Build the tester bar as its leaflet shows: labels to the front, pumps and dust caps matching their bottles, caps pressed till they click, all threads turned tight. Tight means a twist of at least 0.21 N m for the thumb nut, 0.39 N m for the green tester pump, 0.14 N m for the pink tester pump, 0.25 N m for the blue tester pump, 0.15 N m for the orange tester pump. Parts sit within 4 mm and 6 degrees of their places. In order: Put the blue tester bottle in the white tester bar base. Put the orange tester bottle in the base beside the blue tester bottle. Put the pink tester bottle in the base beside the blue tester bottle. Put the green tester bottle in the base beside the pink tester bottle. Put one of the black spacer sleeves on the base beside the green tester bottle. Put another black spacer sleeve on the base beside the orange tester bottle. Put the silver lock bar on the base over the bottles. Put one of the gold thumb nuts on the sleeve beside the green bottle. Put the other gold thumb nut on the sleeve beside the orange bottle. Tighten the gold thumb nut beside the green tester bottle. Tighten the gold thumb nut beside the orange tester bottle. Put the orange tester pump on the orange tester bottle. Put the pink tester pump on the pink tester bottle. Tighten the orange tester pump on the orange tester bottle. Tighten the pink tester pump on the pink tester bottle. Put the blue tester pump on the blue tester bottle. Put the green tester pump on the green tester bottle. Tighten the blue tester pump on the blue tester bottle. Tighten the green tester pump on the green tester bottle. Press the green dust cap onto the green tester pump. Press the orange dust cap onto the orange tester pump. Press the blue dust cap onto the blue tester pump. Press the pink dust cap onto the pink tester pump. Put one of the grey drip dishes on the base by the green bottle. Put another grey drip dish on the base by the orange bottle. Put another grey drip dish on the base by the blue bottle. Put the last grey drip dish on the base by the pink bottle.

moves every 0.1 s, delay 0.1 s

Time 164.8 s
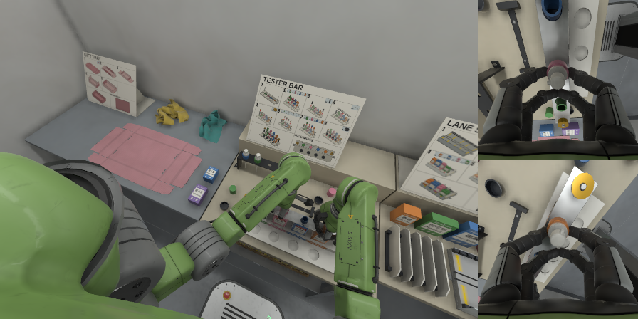C552 R574677310500600501499501400025t518480646i518520646m482505640r482495640e553622235 L539677329500600500439500421025t519519646i518478646m482495640r482505640e479621280

R504499507500558500500t500522491i500470487m500488495r500512495 L507499504501556500500t500480492i500532486m500512495r500488495
R505499506500557500500t500520492i500474489m500491496r500509496 L508499502500556500500t500481493i500529488m500510496r500490496
R506499504500558500500t500517494i500477491m500493497r500506497 L509499500500557500500t500483494i500526490m500508497r500492497
R507499503500558500500t500515495i500480493m500496499r500503499 L509499498500558500500t500485495i500523492m500505498r500495498
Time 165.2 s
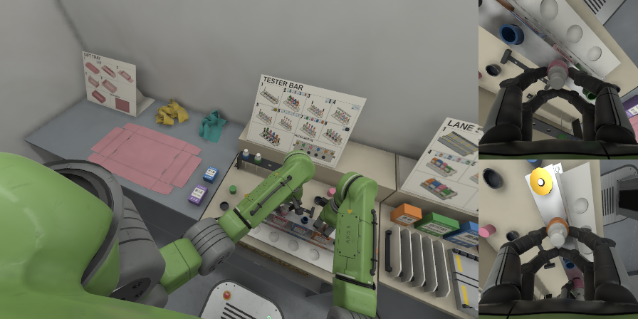C552 R576677313500600501426500433025t518479646i518520646m482506642r482495641e554625239 L542677331500600500401500490026t519520646i518478646m482494641r482505641e482623282

R508500501500558500500t500514496i500483494m500498500r500501500 L508499496500557499500t499487495i500521493m500503499r500497499
R508500499499558500500t500513496i500484495m500499500r500500501e502504504 L507499494500557499500t499488496i500518494m500501500r500499500e505510502
R508499497499558500500t501511496i500486495m500501500r500499500 L506499493501556500500t500490497i500516495m500499501r500501501
R508500495500558500500t501510497i500489497m500503501r500497501 L505500492501556500500t500491497i500514496m500498501r500502501
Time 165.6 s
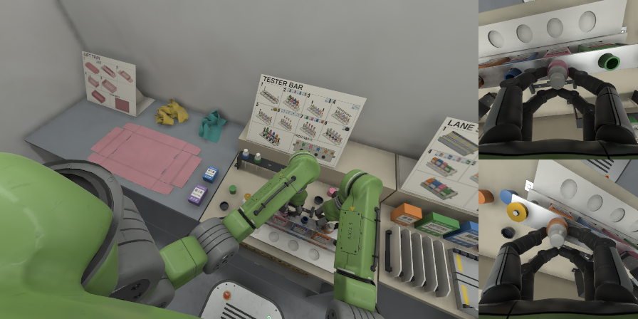C552 R579676314501600500400501509026t518478647i518521646m482507643r482493643e555627241 L545676330500600500425500566026t518520647i518478647m482493642r482506642e484625283

R507500494500558500500t501508498i500491498m500505502r500495502 L504499491500557500500t500492497i500513496m500497501r500503501
R505500492500558501500i500492498m500505502r500495502 L502500490500557500500t500493498i500511497m500496501r500504501
R503500491500557501500 L499500490500557500500m500496501r500504501
R503500490500557500500t500507498r500497501 L498500490500557500500t500492498i500512497m500498501r500502501
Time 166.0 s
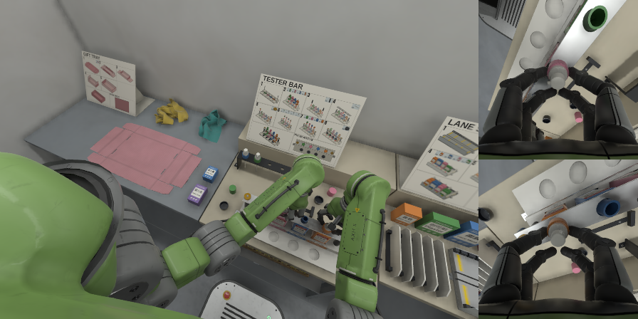C552 R582676312500600501440500580027t518479647i518522647m482512644r482489644e556630242 L547676326500600500497500600027t519521647i518478647m482490643r482510643e485628283

R501500489500558500500t500506498i500492497m500502500 L496500490500557500500t500490496i500515495m500502499r500498499
R499500489500558500500m500502500 L494500491500557500500t500488496i500516494m500505498r500495498
R497500490500558501500 L492500493500557500500i500516495m500504498r500496498
R495500491500558501500t501508498i500488497m500498500r500502499 L492500494500557500500
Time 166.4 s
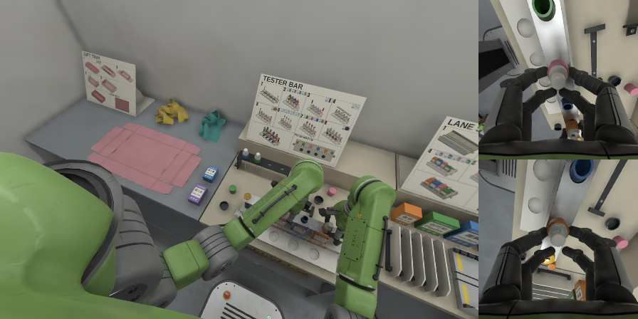C552 R583676309501600501518499598027t518479647i518522647m482514645r482487645e556635240 L546676323500600500571500570026t519521647i518478647m482492642r482508643e484632281

R493500492500558500500t501510497i500485496m500494498r500505498 L491500496500557500500
R492500493500555500500t501512496i500484495m500493497r500507497 L490500497500555500500
R492500495500547500500t500511496i500485495m500496498r500504498 L491500499500547500500t499490497i501515496m500499501r500501501
R494499497500536500500t500509497i500487496m500501500r500499500 L493500500500535500500
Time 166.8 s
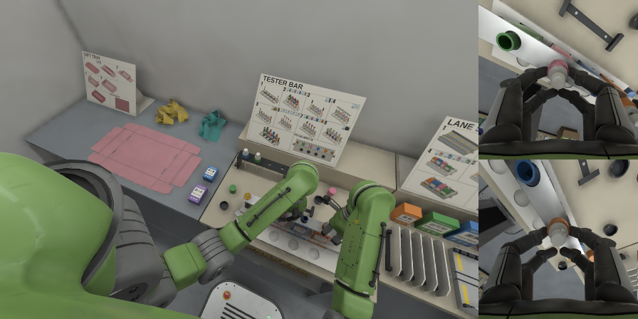C552 R581676306500600501584499555026t518479647i518522647m482509643r482492643e555639238 L542676322500600500600500498026t519521647i518478647m482492642r482507642e481635280

R496499499500520500500t500507498i500489497m500504502r500496502 L496499501500519500500
Ri500490497m500505502r500496502 L498500500500507500500t500491497i501513495m500499500r500502500
Rr500497501 Li501512496m500498501r500502501
Rt500506498 Lt500492498i501511497m500497501r500503501
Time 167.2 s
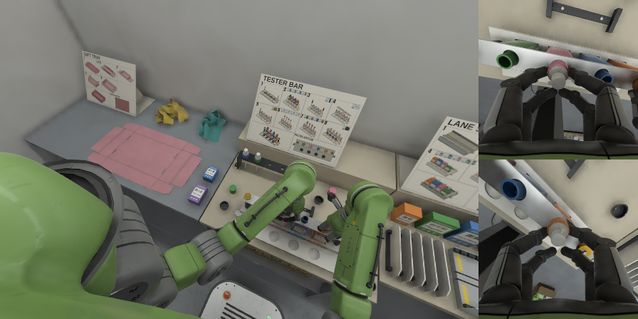C552 R580676305501600501595499532027t518479647i518522647m482512644r482489644e554640237 L541676322500600500597500474027t518521647i518478647m482491643r482509643e481636279

Ri500491497 Li501512497m500498501r500502501
Rt500507498i500489497m500499500 Lt500491497i501512496r500501500
Rt501509497i500487496m500498499r500502499 Li501512496
Rt501510497i500486496m500496499r500504499 L500500499t500492497i501512496
Rm500497499r500503499
Lt500491497i501513496m500501499r500499499
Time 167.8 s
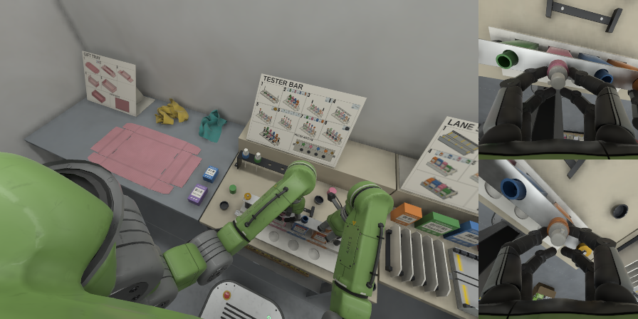C552 R580676305501600501594499533027t518479647i518522647m482511644r482490643e555640237 L541676322500600500597500474027t518521647i518478647m482489644r482511644e481636279

Rt500508497i500488496m500501500r500499500 L499500500t500489497i501515495m500503499r500497499
Rt500507498i500489497m500503501r500498501 Lt500488496i501517494m500504498r500496498
Rt500504499i500495499m500501501r500499501 Lt500494499i500509498m500502500r500498500
Rt501500500i500499500m500499500r500501500 L499499499t500501500i500500501m500498501r500502501
R500499500500494500500t500499500i500501500m500499499r500500499 L500499499500493500500t500501500i500499500m500496501r500504501
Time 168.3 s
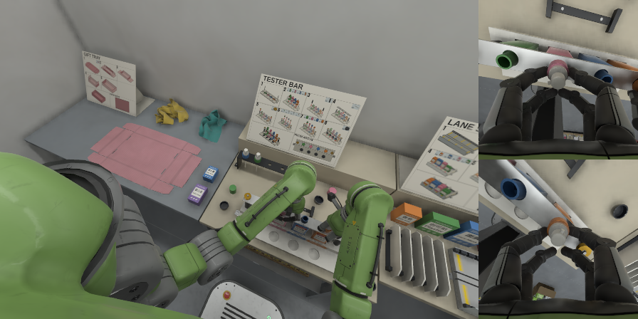C552 R580676305501600501594499533028t518479647i518522647m482512644r482489644e555640237 L541676322500600500597500474027t519521647i518478647m482492643r482508642e481636280

R502499501500482500500t500499500i500501500m500501500r500499500 L502500499500481500500t500502500i500499500m500496501r500504501
R504499502500466500500t500498500i500502500m500503500r500497500 L505500499500467500500t500502499i500498499m500496500r500504500
R505499504500453500500t500497499i500502499m500504500r500497500 L507499500500454500500t500503499i500497499m500496500r500504500e506495503
R505499506500446500500i500504499m500504500r500496500 L507498502500446500500e507496504
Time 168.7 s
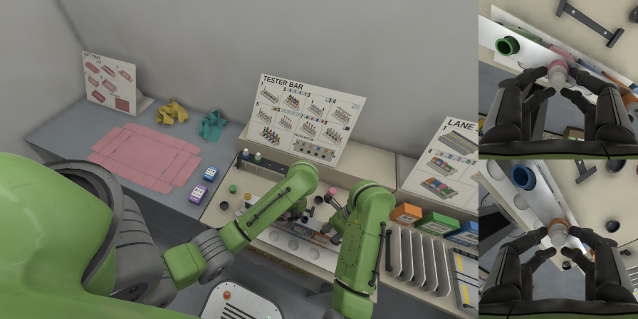C552 R582676306500600501578499563032t518477647i518525647m482512644r482488644e555639238 L543677322500600500600500508032t518524647i518475647m482487644r482512643e482635280

R504498507500443500500i500502499m500507501r500493501 L507498503500444499500t500501500i500499500m500493501r500507501
R502498508500442499500i500499500m500508502r500491502 L507498504500443499500t500499500i500501500m500492502r500508502
R500499508500442499500t500501500m500508502r500492502 L505498506500443500500i500502500m500492502r500508502
R498499508500443500500r500494502 L503498508500443500500m500495502r500505502
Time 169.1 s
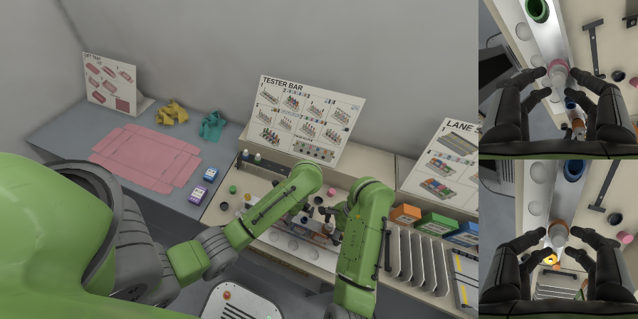C552 R583677309500600500507500600036t518474646i518526647m482520645r482481645e556636240 L546677324500600500563500578035t518525646i518474646m482480645r482520645e484634281

R496499508500443500500m500503501 L501499508500443499500m500497501r500503501
R494499507501443500500m500502501r500498501 L500499508500443499500m500498501r500502501
R493499506501443500500 L498499508500444500500
R492499504500443500500 L496499507500444500500
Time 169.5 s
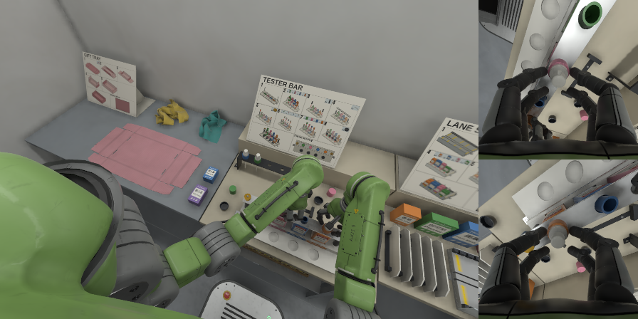C552 R582677313500600500432500573033t518476646i518525647m482524646r482477646e556633242 L547677327500600500486500599033t518524646i518475646m482476646r482524646e485630283

R491499503500442500500r500499500 L495500507500443500500
R490499501500442500500 L494500506500443500500
R490499499501442499500 L492499505500443500500
R490499498501443500500e498498496 L491499503500444499500e495497499
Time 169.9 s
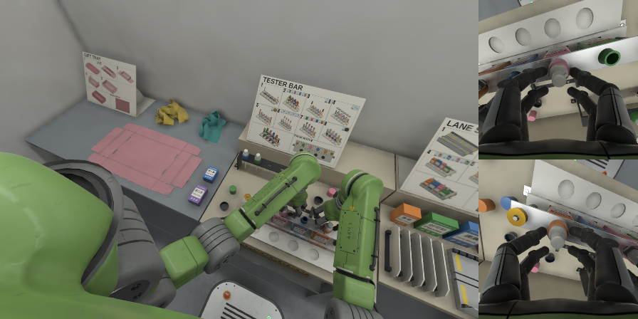C552 R579677314500600500400500498033t518476646i518525647m482524646r482476646e556630242 L545677330500600500418500557033t518524646i518475646m482476647r482524646e485626284

R491499496500443500500e499501499 L490499501500443499500e494498498
R492499494500443500500 L490500499500443500500
R493500492500443500500 L490500498500443500500
R495501491500442500500 L491500496500443500500
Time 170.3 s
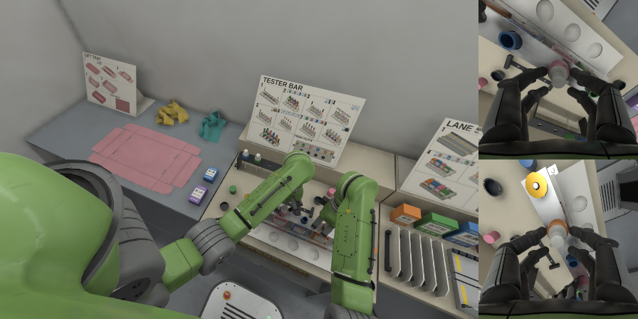C552 R575677313500600500434500425033t518475646i518525647m482524646r482476646e554629240 L542677331500600500402500479033t518524646i518475646m482476647r482524646e482625283

R496500491500442500500 L492500494500443500500
R498500490500442500500 L494500492500443500500
R500500490500442500500 L495500492500443500500
R501500491501449500500 L496500492500449500500
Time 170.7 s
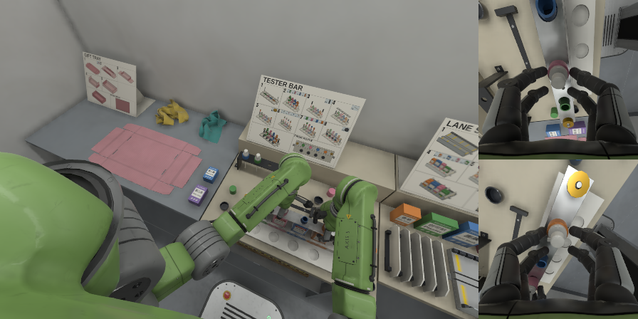C552 R574677309500600500511500401033t518475646i518525647m482524646r482476646e553626236 L539678329500600500449500414033t518524646i518475646m482476647r482524646e479621280

R502500493501458500500 L497500493500459500500e496498496
R502500495500473499500 L499500495500473500500
R501500498500487499500 L500500497500487499500
hold
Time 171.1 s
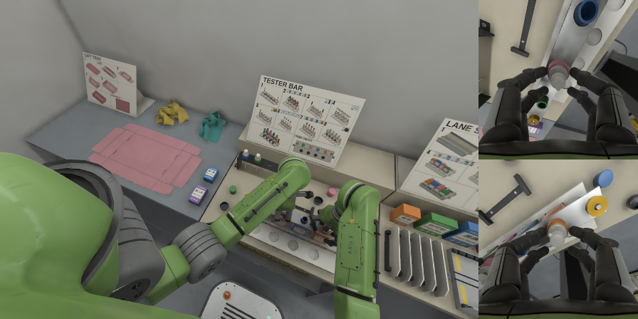C552 R575678307500600500559500420033t518475646i518525647m482524646r482476646e553624234 L538678327500600500499500400033t518524646i518475646m482476647r482524646e478620279

hold
R499499499
Rt500505500i500494500m500495500r500505500 Lt500495500i500505500m500505500r500495500
R500499499500500501500t500510500i500490500r500510500 L498499499500500501500t500490500i500510500r500491500
Rt500505500i500495500r500505500 Lt500496500i500506500m500505500r500496500
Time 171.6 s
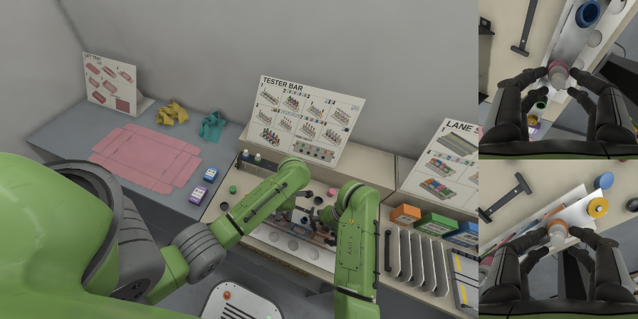C552 R575678307501600500560500420032t518476646i518524647m482523646r482476646e553624233 L538678327501600500500500400031t518524646i518476646m482476647r482523646e477620278

Rt500499499i500500499m500495500r500505500 Lt500502500i500499500m500505500r500495500
Rt500498499m500495500r500503500 Lm500505500r500497500
Rt500502499i500497499m500498500r500501500 Lt500489497i500513496m500509497r500490497
R498499500500507500500t500517494i500477492m500482492r500518492 L499500501499507500500t500474490i500534485m500527486r500472486
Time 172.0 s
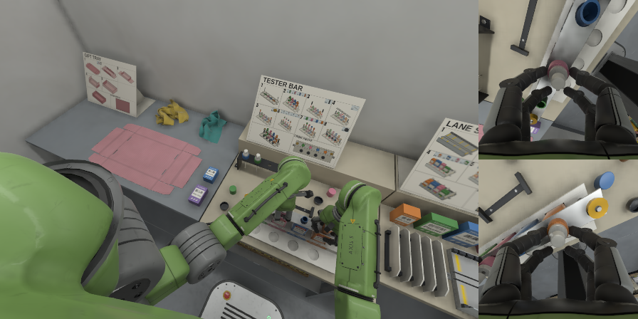C552 R575678307500600500560500420030t518477647i518523647m482517647r482483647e553624234 L538678327500600500500500400032t519524647i518476647m482483647r482517646e478620279

R497499502500520500500t500531487i500460480m500466480r500535479 L500500503499520500500t500464481i500549470m500540472r500459472
R497500505500535500500t500538478i500449466m500458468r500543467 L501500505500535500500t500462478i500552465m500536472r500464472
R497500507500549500500i500450466m500467475r500534474 L502499507501547500500i500551466m500533476r500468476
R498499508499557500500t500537479i500449466 L503499507500555500500t500464479i500550467m500532477
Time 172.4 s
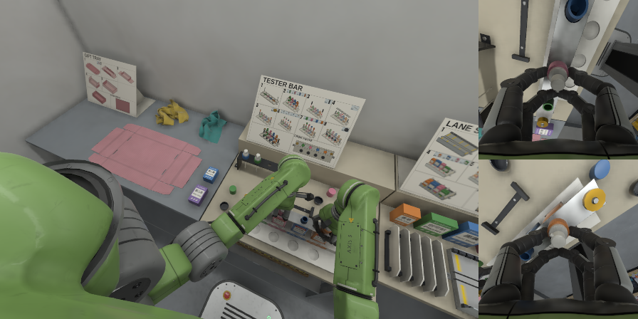C552 R574678308499600500537501407025t518480646i518521646m482505641r482496641e553625235 L538678328499600500473499404025t519519646i518478646m482494641r482504641e479621280

R500499508499559500500m500467476 L505500506500558500500r500469477
R502499508500560500500 L507499505500559499500t499464480
R503499507500560499500 L508499503500559499500
R505499506500559500500e502503507 L508499501500558500500e508509506
